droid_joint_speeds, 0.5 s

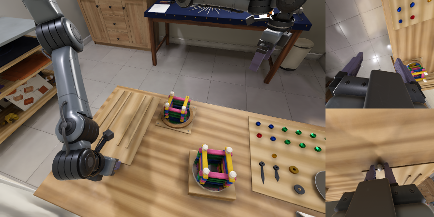R joints 18 -1 31 56 14 -89 17, 421 -353 18, -19 29 -94, -85 -52 1, 28. L joints 29 1 1 71 3 -100 -5, 594 270 220, 0 0 -100, 0 -100 0, 94. Torso joints 633. Base. Camera 705 -351 556, -48 44 -76, 70 71 -3

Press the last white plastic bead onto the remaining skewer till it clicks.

[0.00, 0.00, 0.00, 0.00, 0.00, 0.00, 0.00, 1.00, 0.00, 0.00, 0.00, 0.00, 0.00, 0.00, 0.00, 0.00, 0.000, 0.000, 0.000, 0.000]
